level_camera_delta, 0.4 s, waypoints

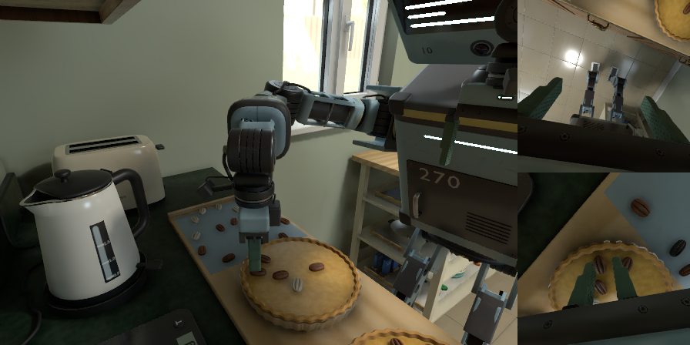R -11 345 437, 0 100 2, -1 -2 100, 25. L 352 162 416, 0 100 0, -63 0 78, 110. Base. Camera 413, 0 37 93, 100 1 0

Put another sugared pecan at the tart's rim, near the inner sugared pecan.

R419494614500553500500 L500500500 B500500500
